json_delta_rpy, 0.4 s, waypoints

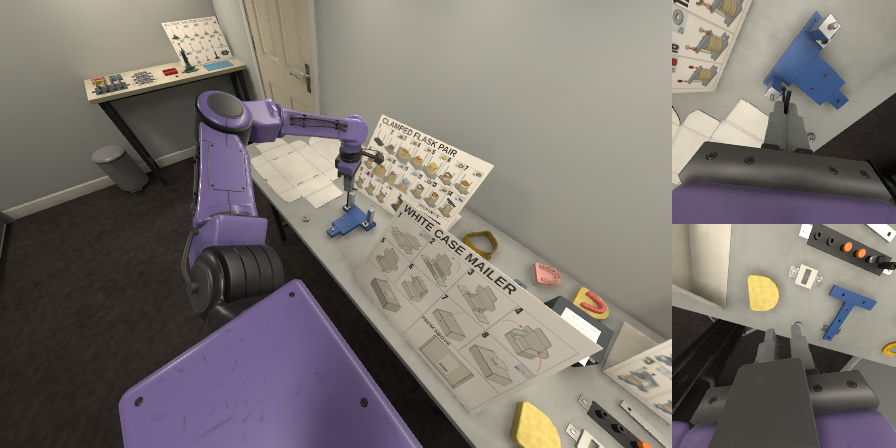R 411 -300 212, 0 0 -100, 48 -88 0, 20. L 493 495 132, 0 0 -100, -88 -48 0, 4. Base. Head 52 52. Camera 97 59 671, 38 49 -79, 79 -61 0

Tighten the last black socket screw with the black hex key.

{"right": {"position": {"x": -0.1, "y": 0.3, "z": 0.1}}, "left": {"position": {"x": -0.5, "y": -0.5, "z": -3.9}, "rotation": {"roll": 0.0, "pitch": 0.0, "yaw": 0.1}, "grip": 0.00}, "head": {"pan": -0.1, "tilt": 0.0}}
